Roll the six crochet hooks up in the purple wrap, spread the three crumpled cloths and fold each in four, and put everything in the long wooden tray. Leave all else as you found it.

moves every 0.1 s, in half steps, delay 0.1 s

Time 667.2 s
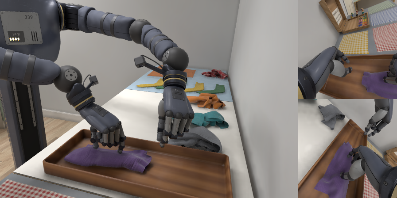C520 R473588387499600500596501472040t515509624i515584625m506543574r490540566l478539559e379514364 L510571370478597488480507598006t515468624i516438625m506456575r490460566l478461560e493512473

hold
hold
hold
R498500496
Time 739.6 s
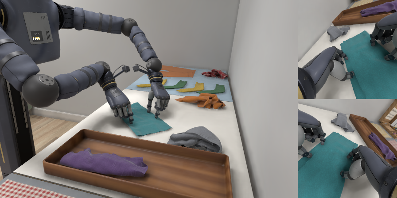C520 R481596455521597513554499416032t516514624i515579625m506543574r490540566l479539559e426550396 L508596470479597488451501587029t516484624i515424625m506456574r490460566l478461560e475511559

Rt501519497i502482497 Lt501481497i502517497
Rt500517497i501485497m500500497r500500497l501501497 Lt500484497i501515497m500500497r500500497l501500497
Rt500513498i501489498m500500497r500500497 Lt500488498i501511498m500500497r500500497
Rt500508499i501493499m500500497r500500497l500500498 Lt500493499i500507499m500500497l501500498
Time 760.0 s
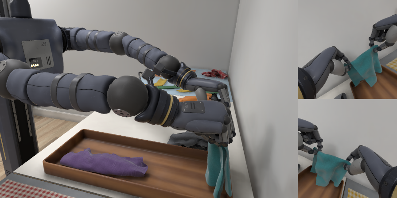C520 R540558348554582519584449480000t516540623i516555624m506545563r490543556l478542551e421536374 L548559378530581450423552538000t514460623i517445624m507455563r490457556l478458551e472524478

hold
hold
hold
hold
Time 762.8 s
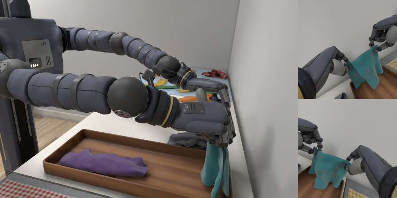C520 R541559349554582519584449480000t516540623i516555624m506545563r490543556l478542551e422536375 L549560379530582451423551538000t514460623i517445624m507455563r490457556l478458551e473524479

R503516507e505498507 L503512507501500502500e504514505
R496514502502500504500e496506502 L496512502502500504500e502514504
R488514499500500504500e492516486 L489512500502500505500e504510505
R482514499501500506500e478520475 L482514499504500505500e507508510
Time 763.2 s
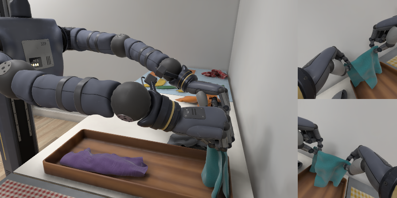C520 R540563350552583519585451480000t516540623i516555624m506545563r490543556l478542551e422538375 L548563380527583452422548539000t514460623i517445624m507455563r490457556l478458551e474527480

R477514497502500505500 L478512499502500505500e508506514
R474514500502500505500 L474514500502500505500e510510518
R473516503501500506500 L472516501502500505500e511512515
R475518502501500508500 L475520502503500507500e508518514
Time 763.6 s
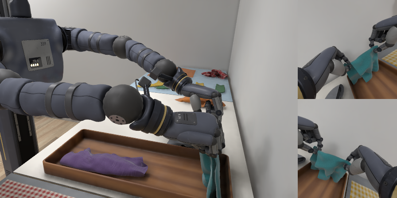C520 R534567350548586520587456479000t516540623i516555624m506545563r490543556l478542551e415542369 L542567380523586454419544540000t514460623i517445624m507455563r490457556l478458551e476529484

R477520502503500507500 L477518503503500507500
R476522504502500505500 L477522503502500505500
R476522504502500505500 L477522503502498505500
R476524504501500508500 L476524504505498507500
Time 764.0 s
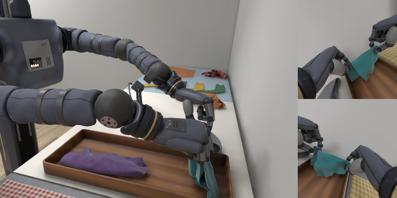C520 R528572351543588521589461478000t516540623i516555624m506545563r490543556l478542551e410546364 L537572380520588456417539540000t514460623i517445624m507455563r490457556l478458551e477532486

R478524505501498508500 L476524504505500507500
R478524505501498506500 L476524506502500505500
R476524506502500505500 L477524508502498505500
R477520508503500507500 L477522508503498507500
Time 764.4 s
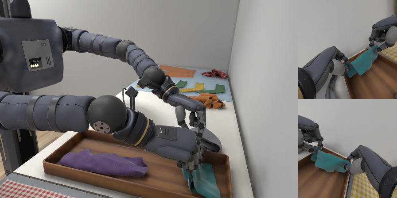C520 R524577352539589522591465478000t516540623i516555624m506545563r490543556l478542551e405548362 L533577382517589458415535540000t514460623i517445624m507455563r490457556l478458551e478533488

R477520508501500508500 L476522506503498507500
R475520509501500508500 L477520508503498507500
R475520507501500508500 L475520509503498507500
R477518508502500505500 L475518509503498507500
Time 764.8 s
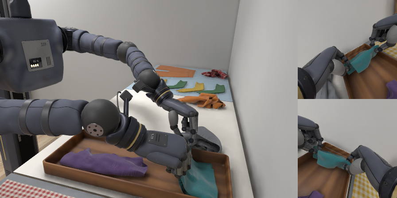C520 R518582354534591524593472477000t516540623i516555624m506545563r490543556l478542551e401550359 L526582383512591461413528540000t514460623i517445624m507455563r490457556l478458551e479535490

R477520508502500505500 L477518508503498507500
R476520510501498506500e482500488 L477518508502498505500
R478516510501500506500 L475518509502498505500
R477514508502500505500 L478516510
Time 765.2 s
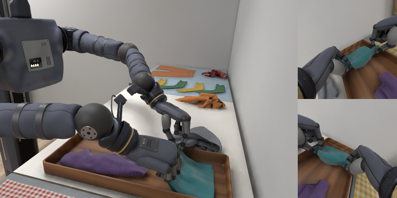C520 R514585356530592524594475477000t516540623i516555624m506545563r490543556l478542551e397550357 L522586385509592462411524539000t514460623i517445624m507455563r490457556l478458551e479537492

R477514508 L479514507502498504500e502500505
R479514507502500504500 L479514507502498504500e503496503
R479514507 L479512507502498504500e502502505
R481512506500500504500 L480512509e503504507
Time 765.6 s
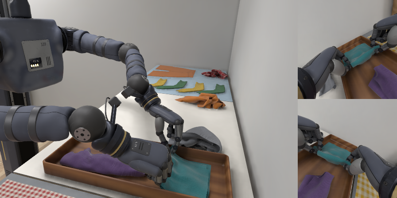C520 R508589357527593525595478477000t516540623i516555624m506545563r490543556l478542551e393552355 L517589387507593463410521538000t514461623i517445624m507455563r490457556l478458551e480537493

R484510507 L481512506501498502500e502502504
R489506505 Le500502500
R494502501 L496502500
L498500501
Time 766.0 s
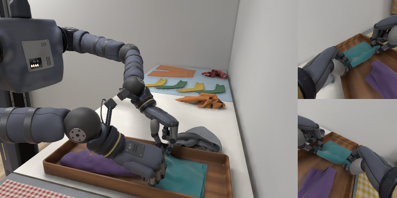C520 R506590358526593525595479477000t516540623i516555624m506545563r490543556l478542551e390552354 L515591387507593464409521537000t514461623i517445624m507455563r490457556l478458551e480537494

hold
hold
hold
R500504500 L500504500
R498510501 L498508501
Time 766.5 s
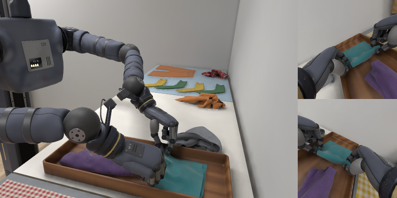C520 R506590358526593525595479477000t516540623i516555624m506545563r490543556l478542551e390552354 L515591388507593464409521537000t514461623i517445624m507455563r490457556l478458551e480538494

R498512501 L498512501
R498510501 L496512502
R495506502t500508497i501492497m500500502r500499502l501499501 L495506502t502491497i501509497m499500502r500501502l500501501
R490502502t499498500i500502500m500499503r500498505l501499503 L491502504t501501500i499500500m499501505r500502506l501502505
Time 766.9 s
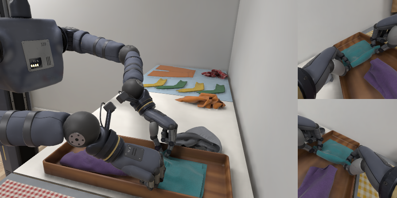C520 R505593358526593525595479477000t516540623i516555624m506545564r490543557l478541552e390553354 L514593388507593464409521537000t514461623i517445624m506455564r490458557l478459552e480539494

R490500502t499490501i499508501m500499509r500496507l501498504 L491500504t501509501i498492501m500503508
R490498502t499490502i499509502m500499506r500498507l501498507 L491500504m500501508r500501508l501501507
R492494501t499491502i498509502m500500503r500499505 L493494505t501510501i499491501m500500506l500501504
R496490500i499504501m500500502r500501503 L495490504t500505500r500501503
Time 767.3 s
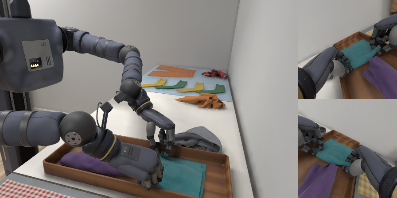C520 R503592359526593525595479477009t515530624i515564626m507544571r490540564l479539558e388553353 L512593389507593464409521537007t515469624i515437625m506457572r490459565l479461558e480539495

R498484501t500498500i500501500m500500502r500500502 L496484502t500502500m500500502r500500501l500500501
R496480500r500500501 L496480502t500501500
R494476501m500500502 L495476504
R492474501t500499500i500501500 L495474504500502500500i500499500
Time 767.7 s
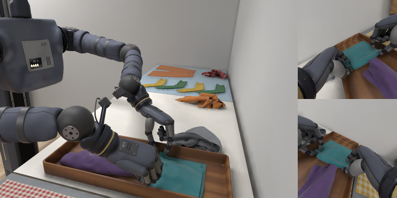C520 R502588359526593525595479477011t515528624i515565626m507544573r490540566l479539559e387552352 L511588389507593464410521537011t515472624i515435626m506457574r490460566l479461559e481537496

R490470502498498501500m500500502 L497470508503504501500
R486466504497494503500t500499500i500501500 L497466512506506499500t500501500i500499500
R479460507495492504500t500499500 L497460519507508501500
R474456509493494505500t500499500i499501500 L498454525507508501500t500502500i500499500e511460526
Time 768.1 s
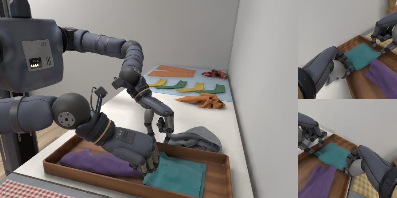C520 R499581359524594524596481481012t515527624i515566626m507544574r490540566l479539559e385549350 L511581392505594467411519542012t515473624i515434626m506457574r490460566l479461559e483532499

R469452509493494505500t500499500e480470485 L499450533506508499500
R467454510495494504500i500501500 L499450533506508499500
R479468507 L501468522
L499490507503502501500
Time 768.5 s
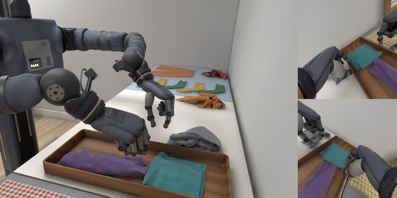C520 R493572361521596521597482485014t515527624i515567626m507544575r490540566l479539559e381544347 L510572398504595470413518547014t515474624i515433626m506457574r490460566l479461559e485525505

hold
R502502499500498500500
hold
hold
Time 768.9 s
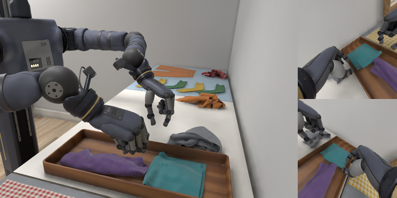C520 R493572361520596521597482486014t515527624i515567626m507544575r490540566l479539559e381544347 L510572398503596471413517547014t515474624i515433626m506457574r490460566l479461559e485525505

hold
R500500500
R508512499501502502500t500499500i499501500 L499512487500496500500t500501500i499498500
R525532493501506502500 L498534466499492503500
R536548488503508501500t501498500i500502500 L497548453500488504500t500502500i500497500
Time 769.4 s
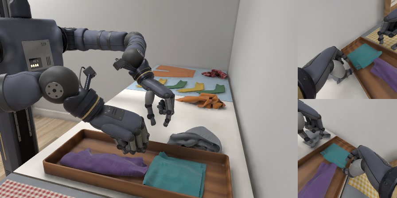C520 R494574361520596521597483485014t515526624i515567626m507544575r490540566l479539559e383545349 L510574396504596471412517545015t515474624i515433626m506457574r490460566l479461559e484527501

R536550487503510503500t500498500 L497550453499486503500
R526544491502510504500t500498500i500502500 L497544462501486502500t500503500i500497500
R518538496501510502500t500498500 L496538476501486502500
R510532498 L499534487499490503500
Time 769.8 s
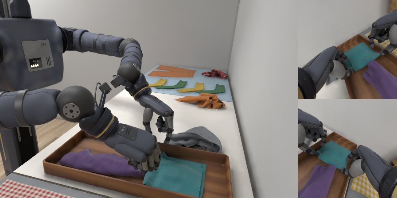C520 R502585359519596522596486476018t515524624i515569626m507544575r490540566l479539559e389549352 L509585387504596472407514535019t515477624i515429626m506457574r490460566l479461559e479533490

R504530498 L500530496
R502528499500502500500 L500528500e498506495
R500526500 L498524501e498506495
R498520501 L500520500
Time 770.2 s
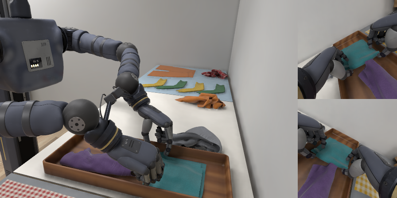C520 R502592358520596522596486475018t515523624i515570626m507544575r490540566l479539559e389551353 L509592386504596471407514533020t515478624i515429626m506457574r490460566l479461559e478536488

R498516501 L500518500
R500514500 L500514500
R500506500
hold
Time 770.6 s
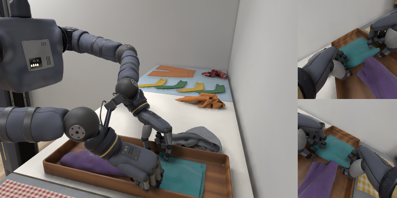C520 R502594358520596522596486475018t515523624i515570626m507544575r490540566l479539559e389552353 L509594386504596471407514533020t515478624i515429626m506457574r490460566l479461559e477538488

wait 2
R502500499t500502500i500498500 L503500501t500497500i500504499
R504500500t500505500i500496500 L504500500t501493499i501508498m500500498r500500499l500500499
R506500499t500505499i500494499m500500499 L505500498t500499500i500502500m499500500r499500500l501500500
R506500499t500510498i501489497m500500497r500500497l500500498 L504500498t500495499i500505499m500500499r500500499l500500499
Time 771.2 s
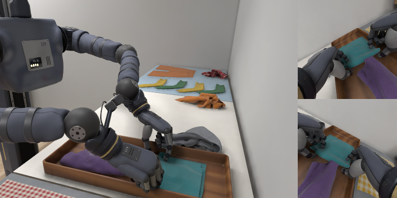C520 R503594358520596522596486475015t515526624i515567626m507544575r490540566l479539559e390552354 L510594386504596471407514533014t515474624i516434624m506457573r490459565l479461559e477538488

R505498498t501515496i502484495 L504500498t500500501i500499501m500500501r500500501l500500501
R504498500t501515496i502485495m500500497r500500497l501500497 L504498500t500498501i500503501
R504500500t501511497m500500497r500500497 L504498498t500498501
R506500499i501493498m500500497r500500497l501500498 L505500498t500495500i500504500
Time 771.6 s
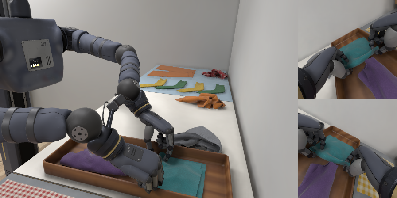C520 R504594358520596522596486475000t516537622i517554622m507544571r490540563l479539557e391552354 L511594385504596471407514533012t515473625i516434626m506457574r490460566l478461560e477538487

R505500498t501508498m500500497r500500497l500500498 L507500497t500494500i500507500
R505500498i501492498m500500497r500500497l500500498 L510500498t500495500
R506500499t501510497i502491497m500500497l500500498 L507500497t500495500i501506500
R506500499i502490497m500500497r500501497l500501498 L504500498t500495500i501507500
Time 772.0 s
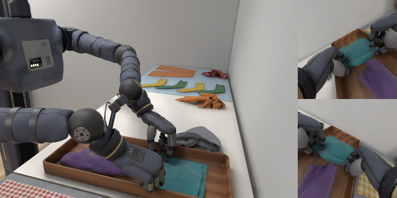C520 R505594358520596522596486475000t516538622i517554623m507544567r490540559l479539554e393552355 L513594385504596471407514533003t515467625i516441626m506457574r490460566l478461560e476538486

Rt501511496m500500497l500501498 Lt500495500i501507500
Ri501490496m500500497 Lt500495500i501507499
Rt501512496i501489496m500501498r499501499l500501499 Lt500494500i501508498
Rl500501499 Lt500493499
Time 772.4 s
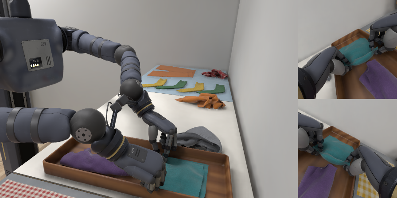C520 R506594357520596522596486475000t516538622i517553623m507544564r490541557l479540552e393552355 L513594385504596471407514533000t515463625i517447626m506457574r490460566l478461560e476538486

Rr499501499 Lt500492499i500503499
Rt501513496r500502499l500501499 Lt501488496i502510497m500500499r500500499l500500499
R500498500 L502500499t502482493i503517493m500500497r500500497l501500497
R502492499i502489496 L504492498499500498500t503478491i504521491
R505484498499500498500i502488495 L505484498498500496500m500500497r500500497
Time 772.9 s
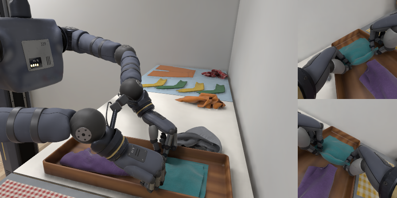C520 R506594357520596522596486475000t516538623i517554624m507545563r490543556l478542551e393552355 L513594385504596471407514533000t516463626i518449626m506457571r490460564l479461558e476538486

R506478499500500496500t501513495 L508480499t501476492i502520491m500500497r500500497l501500497
R506478499500500496500 L508478499498500496500m500500497
R505478498500500496500 L508478499497500497500m500500497r500500497
R505480498500498496500 L506478499497500497500m500500497r500500497l500500498
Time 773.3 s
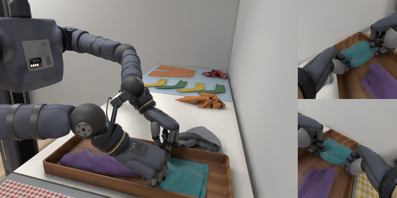C520 R507590357522595522595483475000t516538623i517553624m507545563r490543556l478542551e393551355 L515590384506595470407517533000t514461626i516447626m506457568r490460561l479461555e477536487

R505480498 L506480499498500496500m500500497l500500498
R506480499498500496500 L508480499498500496500m500500497r500499497l500500498
R506478499500500496500 L508480499498500496500l500499498
R505480498500500496500e500488496 L508480499m500499498e503484501
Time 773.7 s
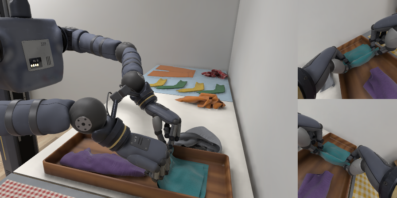C520 R509585357525594522595480476000t516538623i517553624m507545563r490543556l478542551e394550355 L517585384509594468408520533000t514461626i516447626m506456565r491459558l479461553e477534487

R504488498 L504488500497500499500r499499499
Ll500499499
Lm500499499r499499499
Lr500499499
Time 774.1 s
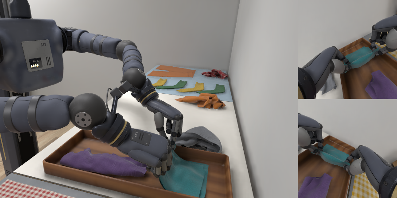C520 R509583356526594522595479476000t516538623i517553624m507545563r490543556l478542551e394548354 L518583384509594467408521533000t514461626i516447626m506455563r490458556l478459551e478533487

R500498500 L500498500l500499500
R507490497499500498500 L507490497499500498500r500499499
R515482495499500494500 L515480495498500495500
R520478496499500494500 L520476496497500493500
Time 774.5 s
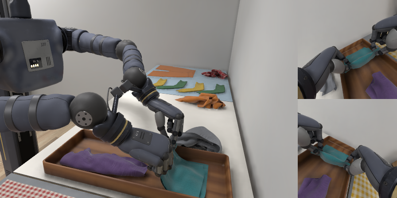C520 R511581356528593522594477476000t516538623i517553624m507545563r490543556l478542551e395548355 L519581383511594466408523532000t514461626i516447626m506455563r490457556l478458551e478532487

R519476494499500494500 L520478496498500495500
R517476495499500494500 L517478495498500495500
R517478495499500494500 L517478495497500493500
R519478494499500494500 L519478494497500493500
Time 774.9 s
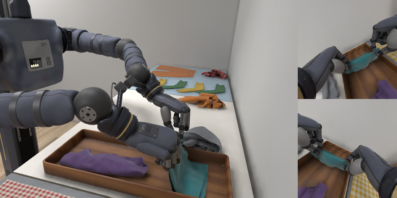C520 R516576354533592521593472476000t516538623i517553624m507545563r490543556l478542551e398547356 L524576382516592464410528532000t514461626i517447626m506455563r490457556l478458551e477531486

R519478494499500492500 L520478496498500495500
R520478496499500492500 L520478496496500495500
R517480495499500494500 L517478495496500495500
R510486498 L510486498498500496500
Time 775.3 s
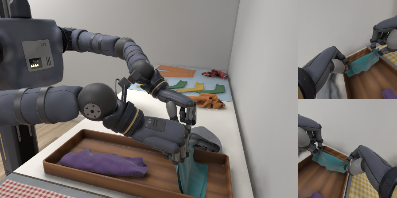C520 R520571353537590521592468476000t516538623i517553624m507545563r490543556l478542551e401546358 L528571380519591462411532531000t514461626i517447626m506455563r490457556l478458551e477530485

hold
R500500500
hold
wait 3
R508486499498500496500 L510486498498500496500
